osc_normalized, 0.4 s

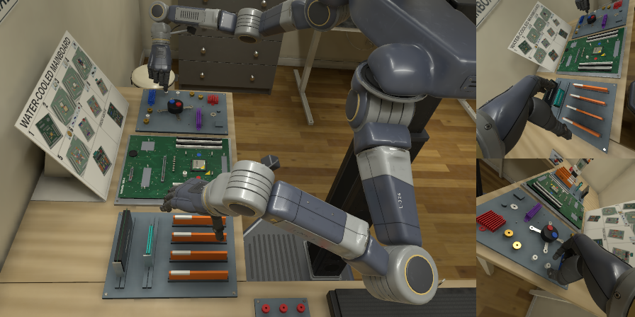R 532 -356 40, -1 0 -100, 0 100 0, 11, tips 15 28 125, 15 65 125, 6 43 74, -10 40 66, -21 39 60. L 413 309 192, 0 0 -100, -71 70 0, 96, tips 15 12 123, 21 -106 124, 4 -106 125, -13 -107 122, -28 -104 102. Base. Camera 424 746 825, -12 -69 -72, -99 6 10

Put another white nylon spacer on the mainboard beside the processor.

[0.000, 0.004, -0.015, 0.002, -0.004, -0.007, 0.77, 0.000, 0.000, 0.000, 0.000, 0.000, 0.000, 0.000, 0.000, 0.000, 0.000, 0.000, 0.000, 0.000, 0.000, 0.000, 0.000, 0.000, 0.000, 0.000, 0.000, 0.000, -1.00, 0.000, 0.000, 0.000, 0.000, 0.000, 0.000, 0.000, 0.000, 0.000, 0.000, 0.000, 0.000, 0.000, 0.000, 0.000, 0.000, 0.000, 0.000]
